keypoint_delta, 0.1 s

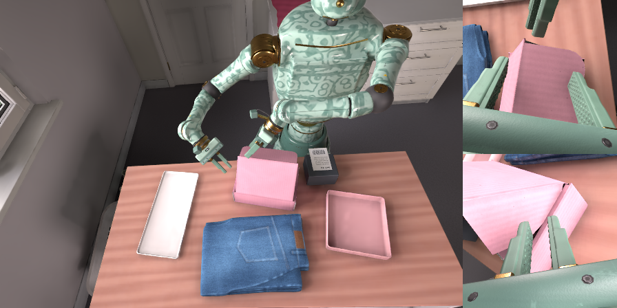R -105 900 587, 65 55 -52, -76 41 -51, 19. L -4 820 612, -63 76 -19, 24 41 88, 67. Base. Camera 1038, -8 81 59, 100 9 0

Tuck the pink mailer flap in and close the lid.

R485506454509500521523489513 L500500500501502504499498496 B500500500
